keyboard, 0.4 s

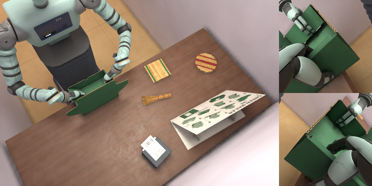R -331 1238 456, 0 100 0, 88 0 47, 72, tips 13 -3 104, 18 81 105, 3 82 106. L -146 1242 574, 0 100 0, 79 0 61, 3, tips 11 -33 103, 17 -48 104, 4 -50 103. Base. Camera 2051, 3 93 37, 100 -3 0

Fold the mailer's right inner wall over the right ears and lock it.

R> x5 thumb 0 4 1 index 0 1 1 middle 0 1 -1 L> x3 thumb -1 0 0 middle 0 0 1
